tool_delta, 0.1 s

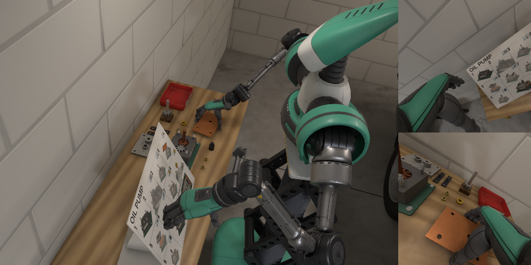R 162 1114 1304, -7 99 -11, -91 -2 42, 96, tips 16 -10 124, 21 104 125, 4 105 125, -13 106 122, -28 99 105. L 68 790 554, 0 100 0, 100 0 -9, 96, tips 15 12 123, 21 -106 124, 4 -106 125, -13 -107 122, -28 -104 102. Base. Camera 1132, 7 67 74, 99 -11 0

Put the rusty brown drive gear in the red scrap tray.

R500500500t499498499i500502499m500501500r500501500l500505497 L500500500
